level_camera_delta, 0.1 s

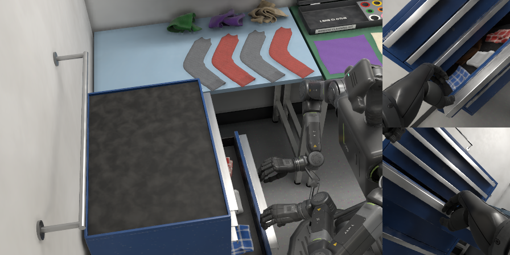R 202 1655 1288, -74 67 -11, -66 -74 -9, 13, tips 15 33 125, 21 61 126, 4 61 125, -13 61 122, -27 64 109. L 201 1574 1025, -34 94 4, 93 34 -12, 44, tips 15 -17 124, 21 -77 125, 4 -76 125, -13 -77 122, -28 -79 109. Base. Camera 2286, -4 72 70, 100 6 0

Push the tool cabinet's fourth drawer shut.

R492501499500500499502t500500500i500500500m500504501r500501500l500501500 L500500500500500500499t500500500i500500500m500500500r500501500l500500500 B500500500
